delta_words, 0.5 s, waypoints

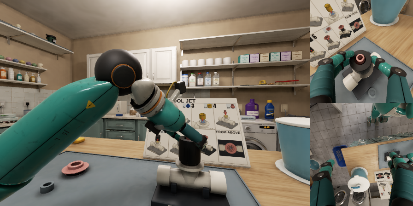R 355 -238 7, 0 100 1, -94 0 34, 126, tips 0 -75 146, 12 74 147, -12 74 147. L 88 97 332, 61 60 51, 54 16 -83, 42, tips 0 31 146, 12 -25 146, -12 -33 147. Base. Head 20 1. Camera 255, 0 2 100, 100 0 0

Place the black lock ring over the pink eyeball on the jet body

R right 0 L down 2 tipnear 2 tipleft 2 open 9t500505500i500494500m500495500 B500500500 E499500
